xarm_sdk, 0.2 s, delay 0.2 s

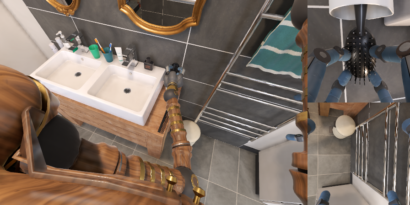R 521 -452 442, 35 40 -85, 77 -63 2, 195, tips 0 -110 179, 109 0 179, 0 109 179, -109 0 179. L 805 145 234, 94 17 -28, -32 68 -66, 54, tips 0 41 178, 31 -4 182, 1 -33 177, -39 2 178. Camera 102 23 927, 50 20 -84, 37 -93 0
right.set_servo_cartesian([520.6, -451.6, 441.7, 178.5, -32.1, 51.6])
right.set_gripper_position(850)
right.move_thumb(0.0, -109.6, 178.9)
right.move_index(109.4, 0.0, 179.0)
right.move_middle(0.0, 109.4, 179.0)
right.move_ring(-109.4, 0.0, 179.0)
left.set_servo_cartesian([804.5, 144.8, 233.8, -113.1, 44.4, -96.6])
left.set_gripper_position(237)
left.move_thumb(0.0, 40.7, 178.2)
left.move_index(30.6, -3.7, 181.7)
left.move_middle(1.1, -33.4, 177.4)
left.move_ring(-38.9, 2.4, 178.2)

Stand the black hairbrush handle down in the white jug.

right.set_servo_cartesian([520.6, -451.6, 441.6, 178.4, -32.1, 51.6])
left.set_servo_cartesian([807.5, 144.8, 202.0, -116.8, 43.5, -99.6])
left.set_gripper_position(173)
left.move_thumb(0.0, 23.8, 171.3)
left.move_index(-1.4, 11.2, 163.7)
left.move_middle(-6.8, -13.3, 168.3)
left.move_ring(-14.9, -8.5, 168.1)
